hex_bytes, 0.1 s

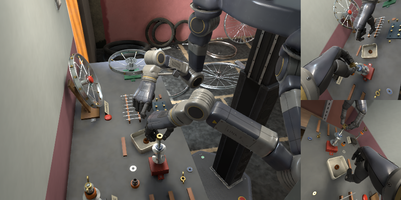R -16 661 692, -5 99 -16, -33 -17 -93, 19, tips 16 23 106, 17 71 107, 6 43 74, -10 40 66, -21 39 59. L 34 606 535, -3 100 2, 87 3 -49, 15, tips 15 -31 124, 21 -62 125, 4 -61 125, -12 -56 122, -28 -58 109. Base. Camera 1617, 0 64 77, 100 0 0

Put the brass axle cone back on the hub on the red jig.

800800800800800800CC8800800800800800800800800800800800800800800800800804870800800800FE7800800800800800800800800800800800800800800800800800800
